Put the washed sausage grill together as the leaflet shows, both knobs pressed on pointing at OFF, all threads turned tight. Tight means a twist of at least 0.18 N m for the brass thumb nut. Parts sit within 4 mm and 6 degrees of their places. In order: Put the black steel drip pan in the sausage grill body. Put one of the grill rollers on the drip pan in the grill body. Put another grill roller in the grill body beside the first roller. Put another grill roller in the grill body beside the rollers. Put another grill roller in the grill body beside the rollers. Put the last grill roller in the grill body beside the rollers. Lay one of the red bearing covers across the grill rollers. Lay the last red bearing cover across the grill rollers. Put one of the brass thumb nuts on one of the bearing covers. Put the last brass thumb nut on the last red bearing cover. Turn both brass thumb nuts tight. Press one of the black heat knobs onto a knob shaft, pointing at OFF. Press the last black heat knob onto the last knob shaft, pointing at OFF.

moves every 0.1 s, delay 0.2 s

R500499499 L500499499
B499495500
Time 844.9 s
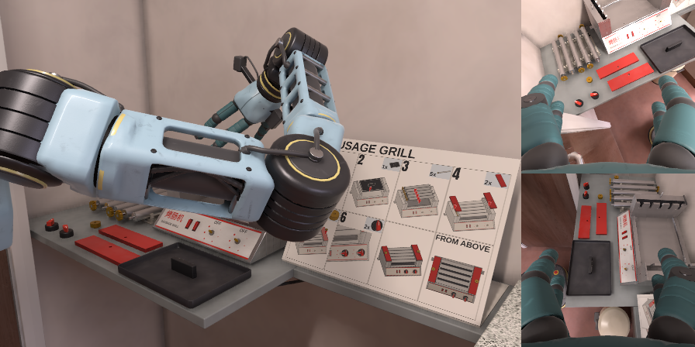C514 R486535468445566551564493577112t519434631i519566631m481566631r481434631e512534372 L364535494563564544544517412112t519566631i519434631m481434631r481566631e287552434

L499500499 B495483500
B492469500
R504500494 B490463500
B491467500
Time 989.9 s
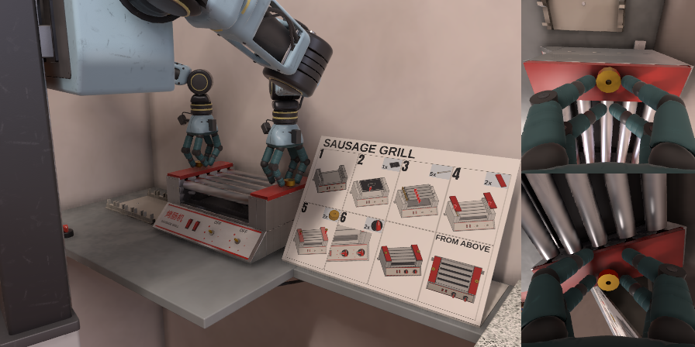C514 R513570520500600500575500566032t519476631i519524631m481523631r481476630e515501444 L458569564500600500554500584028t519523630i519478630m481491626r481509626e387486553

R497499486500422500500e512496491 L500499509501428500500t500501500m500490503r500510503
R500499486500422500500e511495492 L497499509500428500500
R502499486500422500500e511494492 L495499508500428500500m500497501
R503499488499435500500t500505500i500494500m500496501r500504501 L494499507500439500500t500501501i500503501m500500502r500500502
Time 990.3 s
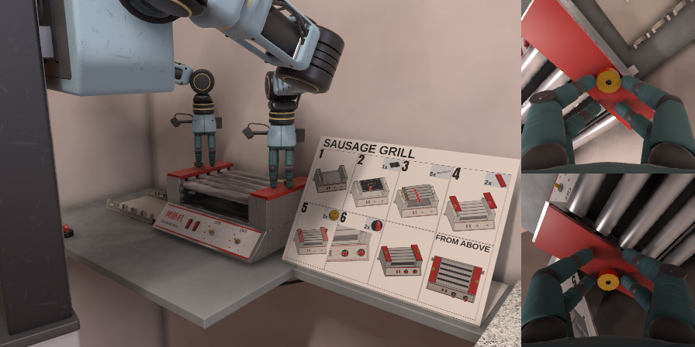C514 R511570516500600501495500600032t519476631i519524631m481524631r481476631e520499441 L459569568500600500475500597028t519522630i519478630m481482629r481518629e388488553

R503500492499456500500 L495499504500459500500t500501501
R502499495499477500500t500505500m500496500r500504500 L497499501500478500500
Rt500501500i500498500m500499500 Lt500491497i500512496m500511496r500489496
Rt500507497i500489496m500488496r500512496 Lt500478492i500529486m500529486r500471486
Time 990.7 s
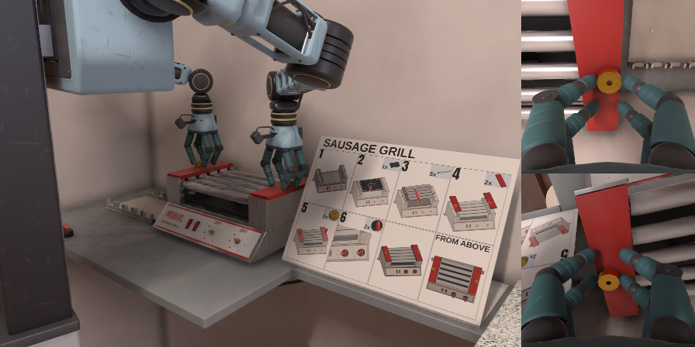C514 R512570513500600500433500574024t519480631i519520631m481522631r481479631e524498439 L457569570500600500422500563028t519524631i519480631m481481631r481519631e388487553

Rt500514494i500478490m500477491r500522491 Lt500469484i500541472m500540472r500460472
Rt500519492i500472486m500470486r500529486 Lt500476489i500535479m500526483r500474483
Rt500512495i500481490m500472487r500527487 Lt500483493i500528486m500514492r500486492
R499499499501504500500t500491504i500514506m500498500r500501501 L501499498501504500500t500486495i500524489m500510495r500490495
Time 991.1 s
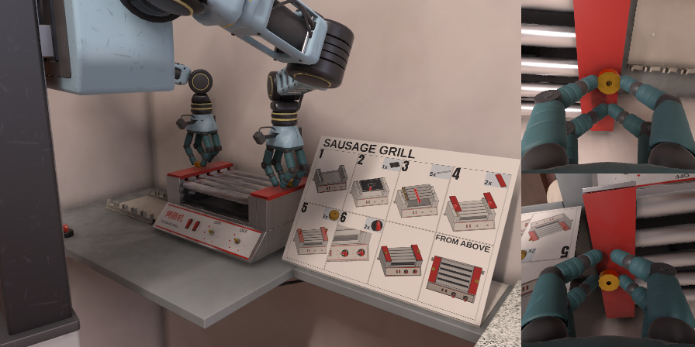C514 R512570513500600500430500571000t519490627i519506626m481520631r481482631e524498439 L457569571500600500419500559020t519519629i519482630m481495625r481505626e387487553

R497499502501525500500t500490504i500516506 L503499496500523500500t500487496i500522490m500509496r500491496
R496499505501549500500 L504499493500545500500t500487496i500521491m500508496r500492496
R496500509500567500500m500496500 L505499490500562500500t500488496i500520491m500507496r500493496
R498500510500575500500t500499501i500503501m500495500e486504512 L504499489500569500500i500518492m500506497r500494497
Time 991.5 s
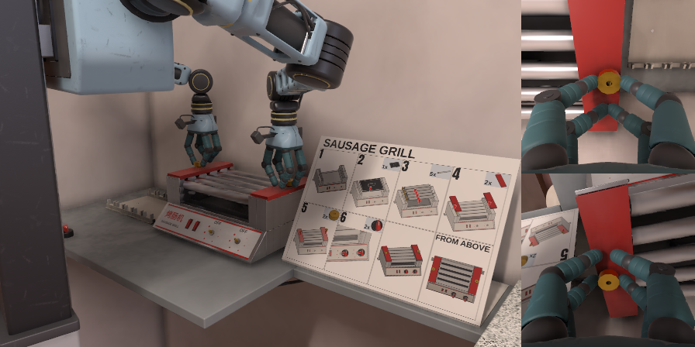C514 R512569513500600500440500580013t519484630i519513630m481521631r481480632e523498439 L457569570500600500428500569021t519520630i519482630m481494626r481506626e387487553

R500500510500577500500m500494499r500504499e486502512 L502499488500571500500t500489497i500517493m500505498r500495498
R502500510501578500500e487502511 L500499487500572500500t500490497m500504498r500496498
R505500509501578500500m500494499r500505499e487502510 L498499487500572500500i500517493
R507500508501578500500m500493498e488502509 L496499488500572500500i500516494m500503498r500496498
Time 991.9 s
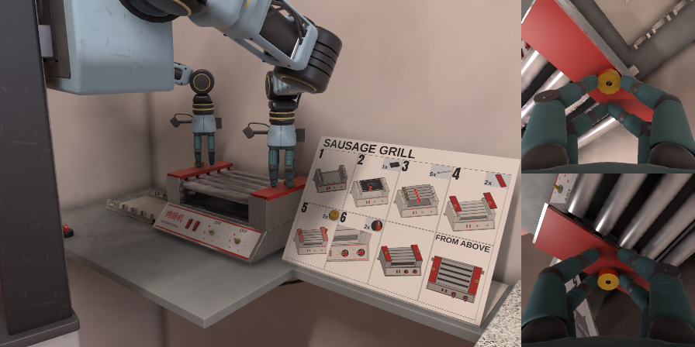C514 R511569517500600499520500598020t519482631i519518631m481520632r481480632e519499442 L459569567500600500497500600022t519520630i519482630m481494626r481506627e388488553

R509500505500578500500r500506498e489501508 L494499489500572500500t500491497i500515494r500497498
R510500503500574500500m500493498 L493499491500568500500t500493498i500512496m500502499r500498499
R508500501501555500500r500507498 L494499493500551500500t500498500i500504499m500501500r500499500
R504499499501529500500t500495500i500505500m500498498r500501498 Lt500501500i500499500m500499500r500501500
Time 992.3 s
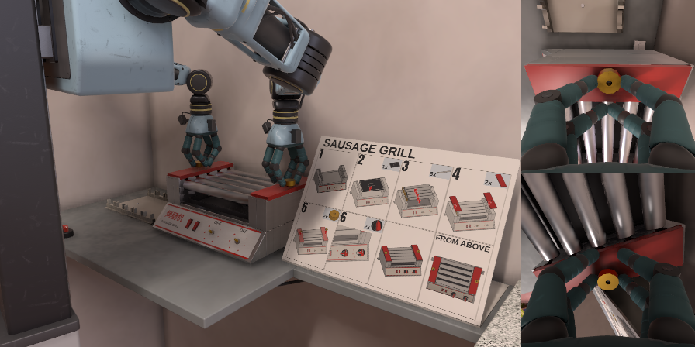C514 R514569520500600499589500546020t519482631i519518631m481520632r481480632e515500445 L457569564500600500571500570022t519520630i519482630m481494626r481506626e387487553

R498499498501490500500t500493500i500506500m500500498r500499498 L502499499500492500500t500503500i500497500m500497500r500503500
R493500496500457500500i500506500m500501498r500498498 L506499502500460500500t500503500m500497500r500503500
R490500494500435499500m500501499 L507499505500439500500e509503502
R490499492500426499500m500502499r500498500 L506499507500431500500t500499500e508502502
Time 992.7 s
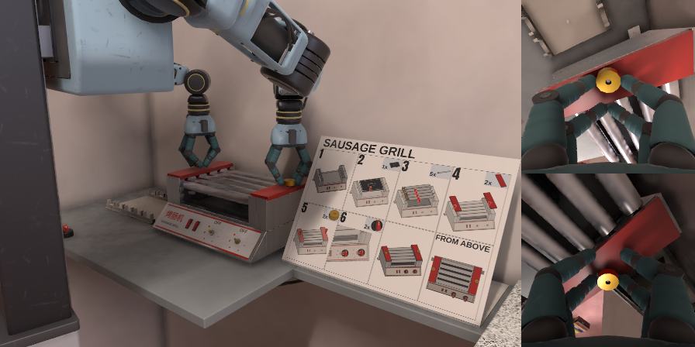C514 R515570521499600500598500522029t519477631i519522631m481520631r481479631e514501445 L457569563500600500586500551027t519522630i519479631m481492627r481508627e386486553

R491499490500423500500r500498501 L504499508500429500500
R493499488500422500500m500503500r500498501e512495493 L503499509500429500500t500499500m500493502r500507502
R496499486500422500500m500502501e513494492 L501499509500428500500t500501500i500499500m500490503r500510503
R498499485500422500500e514493491 L498499510501428500500
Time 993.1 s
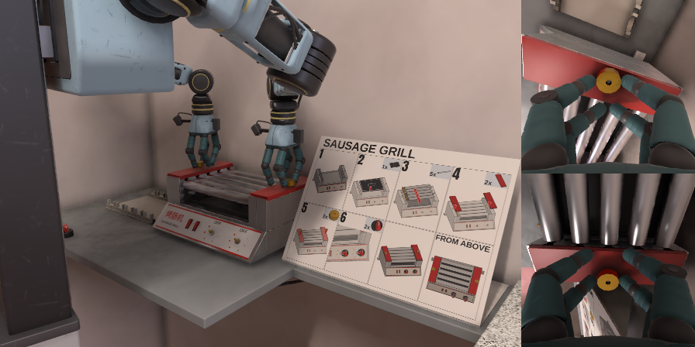C514 R512570519500600500549500587033t519475631i519525631m481522630r481477630e517501443 L459569566500600500526500597027t519522630i519478631m481490627r481510627e388487553

R501499485499422500500m500501501 L496499509501428500500
R503499487499426500500t500506500i500494500m500496501r500505501 L494499508501432500500t500496501i500504501m500499502r500501502
R503499490499445501500r500505500 L495499505500449500500t500496501
R502499495500471501500t500506500m500495500r500505500 L497500502500473500500
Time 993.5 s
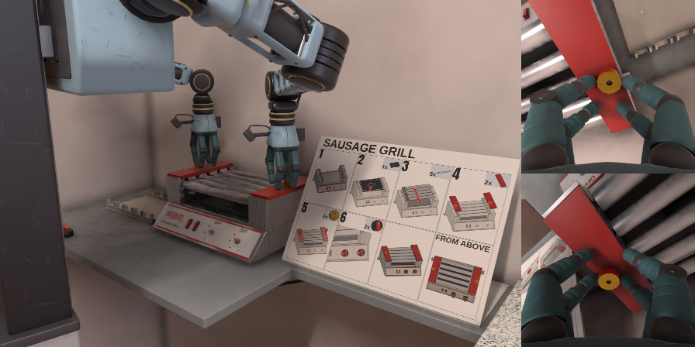C514 R511570514501600500463500593033t519475631i519525631m481524631r481476631e522499440 L458569569500600500447500585029t519523630i519477631m481481630r481519630e388487553

R499500500500510500500t500503498i500495498m500494498r500505498 L501499497500509500500t500496498i500507497m500506498r500494498
R496500505500543500500t500511495i500483493m500482493r500518493 L504499493500540500500t500487494i500521490m500519491r500480491
R496500508500565500500t500517492i500473487m500472487r500528487e488503510 L505499490500560500500t500482492i500527487m500525488r500475488
R497499510500575500500t500517492i500474486m500469484r500531484 L504499489500568500500t499484494i500522490m500517492r500482492
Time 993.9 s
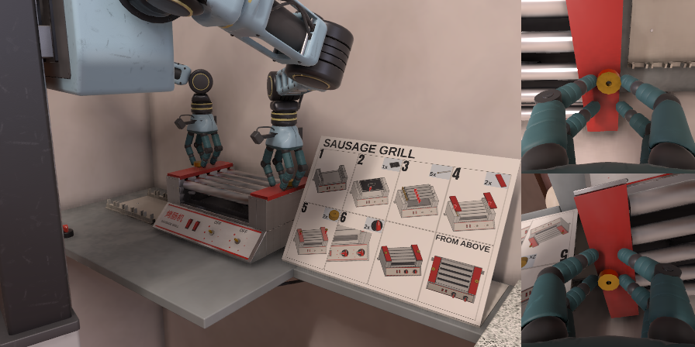C514 R512570513500600500441500581020t519482630i519518631m481521631r481480631e523498439 L457569570500600500428500570024t519521631i519481631m481484630r481516630e388487553

R500499510500577500500t500509496i500485492m500471486r500529485 L502498488500571500500t499484494i500523490
R503499510500578500500t500490505i500514507m500499501r500501501 L500498487500572500500t499485495i500522491m500509497r500491496
R505499509501578500500i500515507 L498498487500572500500t500486495i500521491m500508497r500492496
R507499508501578500500m500498501r500502501e488500510 L496498488500572500500t500487496i500519493m500507498r500494498
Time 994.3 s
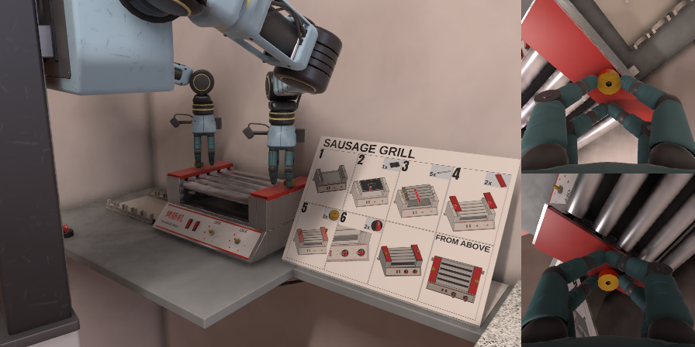C514 R511570517500600499520501598000t519492626i519503625m481519630r481481631e519500442 L459570567500600500497500600021t519520630i519482630m481494626r481505626e388488553

R509500505501578500500i500508502e491499508 L494498489500572500500t500488496i500518493m500505498r500495498
R510499503500574499500m500496499r500504499 L493498490500568500500t500491498i500513496m500503499r500497499
R508500501500555499500i500501500m500495499r500505499 L494498493500551500500t500497499i500505498m500501499r500498499
R504500499500529499500t500494500i500506500m500501499r500499499 L497499495500527500500t500501500i500499500m500499500r500501500
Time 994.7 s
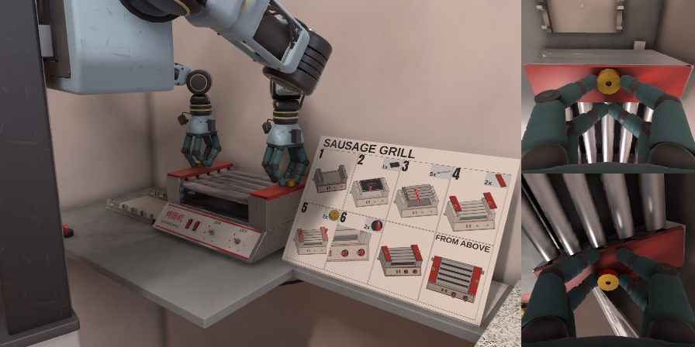C514 R514570521499600500589501546019t519482631i519517631m481520632r481480632e515500444 L457570564500600500571500570022t519520630i519482631m481494627r481506627e387487553

R498500497501490500500t500493500i500507500m500503499r500497499 L502499498500491500500t500503500i500497500m500497500r500503500
R493500496501457500500m500504499r500497498 L505499502500461500500t500504500m500497500
R490499494501435500500m500503499r500497499 L507499505500440500500e509503502
R490499492500426500500 L506499508500431500500t500499500e508502502
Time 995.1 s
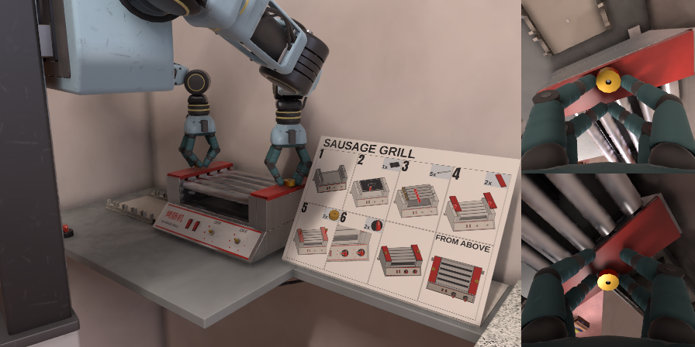C514 R515570521500600500598500522029t519477631i519522631m481522631r481478632e514500445 L457569563500600500586500551027t519522630i519479631m481492627r481508627e386486553

R491499489500423500500m500501500 L505499509500429500500t500499500i500499500m500491502r500509502
R493499488500422500500e512496493 L503500509500428500500m500489503r500511503
R496499486500422500500e513495492 L501499509501428500500i500499500m500489503r500512503
R498499486500422500500e512495493 L498499509501428500500t500501500i500499500m500492502
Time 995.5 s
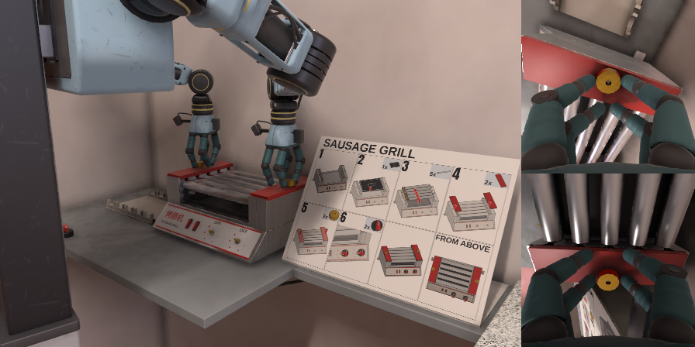C514 R512570519500600500549500587033t519475631i519525631m481524631r481476631e517501443 L459569566500600500526500597028t519523630i519478631m481487628r481512628e388487553

R501499486499422500500e511494492 L496499509501428500500r500505501
R503499487499426500500t500505500i500495500m500495500r500504500e510493492 L494499508500432500500t500496501i500504500m500502501r500498501
R503499490499445500500 L495499505500449500500t500496501
R502499494500471500500t500505500i500495500m500495500r500504500 L497499502500473500500t500496500
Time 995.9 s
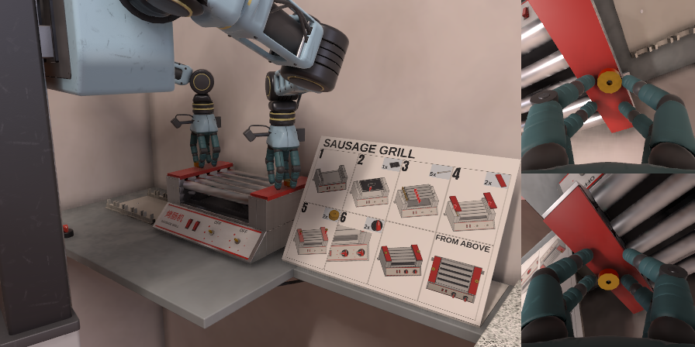C514 R511570515500600500463500593033t519475631i519525631m481524631r481476631e522499440 L458569569500600500447500585030t519523631i519477631m481478630r481522630e388487553

R499500500500510500500t500504500i500496500m500500499r500504500 L501499497500509500500t500493497i500512496m500511496r500489496
R497500504500543500500t500504499i500494498m500494498r500505499 L504499493500540500500t500483492i500526488m500524488r500475488
R496500508500566501500t500512495i500481492m500480492r500519493 L505499490500560500500t500480491i500531484m500528485r500472485
R497499510500575500500t500519490i500471484m500467484r500531484 L504499488500569500500t500483493i500526487m500517491r500483491
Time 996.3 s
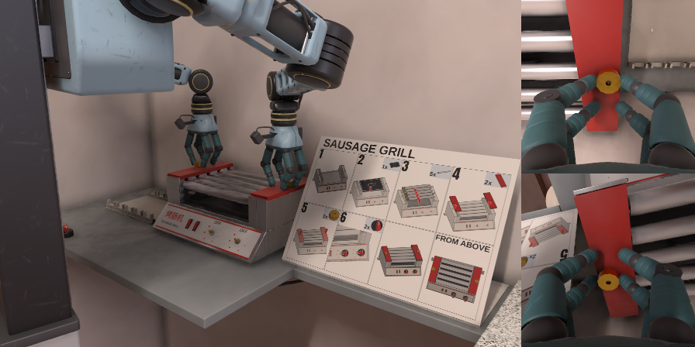C514 R512570513500600500441500581021t519482631i519519631m481521631r481480631e524498439 L457569570500600500428500570023t519520631i519481631m481485629r481515629e388487553

R499499510500577500500i500474486m500468484r500531484e485503512 L502498487500571500500i500526488m500511495r500489495
R502499510500577500500t500491504i500513506m500499501r500502501e486500511 L500498487500572500500t499484495i500524490m500509497r500491497
R504499509501578500500e488500511 L498498487500572500500t499485495i500522491m500508497r500493497
R507499508501578500500t500490505e488501510 L495498488500572500500t500487496i500521492m500506498r500494498
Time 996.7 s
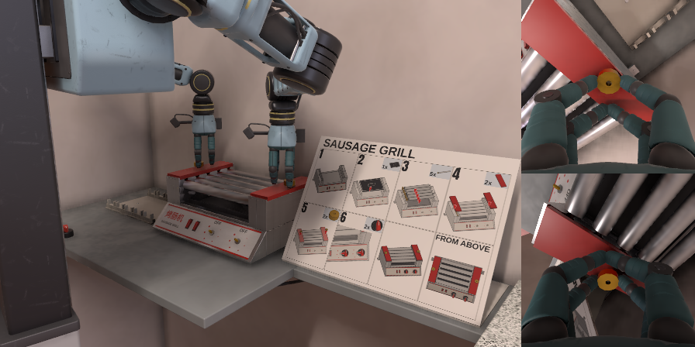C514 R511570517500600499520501598000t519492626i519503624m481518630r481481630e519500442 L459570567500600500497500600021t519519630i519482630m481494626r481505626e388488553

R509499505501578499500t500496502m500497501r500504500e490501509 L494499489500572500500t500489497i500517494m500504499r500497499
R510499503500574499500m500496500 L493499490500568500500t500493498i500512496m500501500r500499500
R508500501500555500500i500501500r500505499 L494499493500551500500t500497500i500504499
R504500499501529500500t500494500i500506500m500501499r500499499 L496499496500527500500t500501500i500499500m500499500r500500499
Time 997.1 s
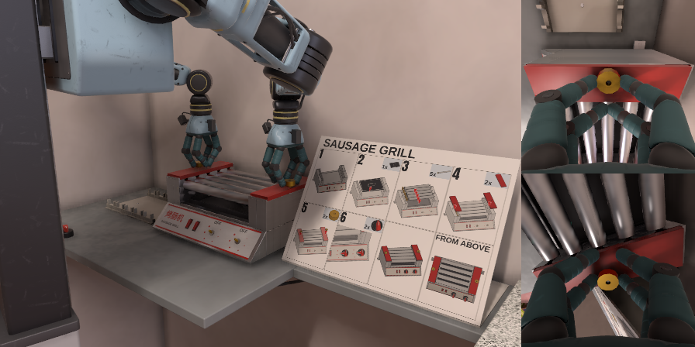C514 R514570520500600500589500546019t519482631i519517631m481520632r481480632e515500445 L457570564500600500571500570021t519519631i519481631m481494627r481506627e387487553

R498500497501490500500t500493500i500507500m500504499r500497498 L501499499500491500500t500503500i500497500m500497500r500503500
R493499496501457499500r500496498 L505499501500460500500t499504500i500497500m500497500r500503500
R490499494500435499500m500503499 L507499504500440500500r500503500
R490499492500426500500r500498500 L506499507500431500500t500500499m500495501r500505501e509503502
